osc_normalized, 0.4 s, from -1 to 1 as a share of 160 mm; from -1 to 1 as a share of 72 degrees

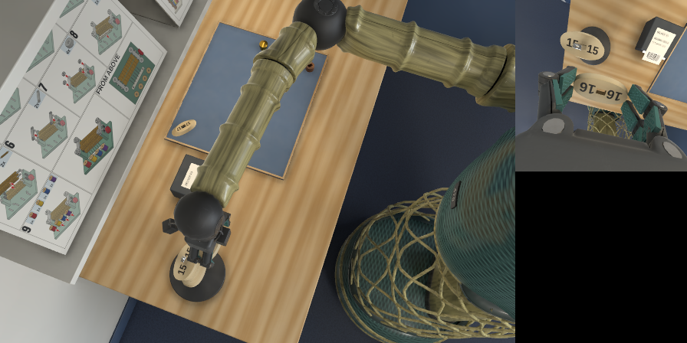R 686 248 325, 0 1 -100, -4 -100 -1, 86. Base. Camera 527 401 1369, 10 -31 -95, -95 -30 0

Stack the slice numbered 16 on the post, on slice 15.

[0.042, 0.268, -0.019, -0.003, 0.000, 0.001, -0.39, 0.000, 0.000, 0.000]
